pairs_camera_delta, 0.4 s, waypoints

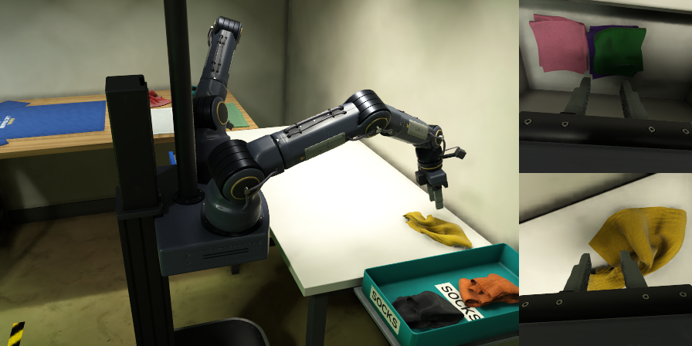R 542 86 1390, 29 85 43, 4 44 -90, 39. L -198 -44 1824, 0 90 44, 28 42 -86, 40. Base. Camera 1568, 1 -90 -44

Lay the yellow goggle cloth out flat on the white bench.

R: position x=+0 y=+0 z=+0 rotation rx=+0.1 ry=+0.0 rz=+0.0 | L: position x=+0 y=-6 z=-10 rotation rx=+0.2 ry=-0.1 rz=+0.2 | base forward=+0 left=+0 turn_left=+0.0
